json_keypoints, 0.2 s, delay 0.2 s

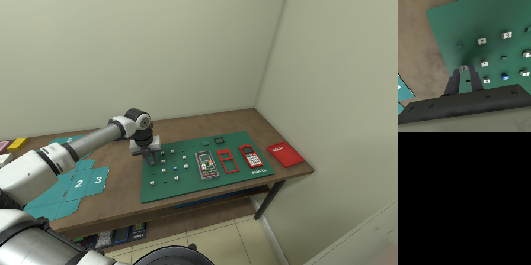R 709 -7 44, -1 0 -100, -18 -98 0, 23. Base. Camera 248 -33 568, 69 -30 -66, -40 -92 0
{"arm": {"points": [710.2, -6.5, 164.1, 713.3, 14.7, 44.1, 705.6, -27.7, 44.2]}, "base": [0.0, 0.0, 0.000]}

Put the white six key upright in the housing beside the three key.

{"arm": {"points": [710.0, -6.7, 156.3, 713.2, 14.5, 36.3, 705.6, -27.9, 36.3]}, "base": [0.0, 0.1, 0.000]}
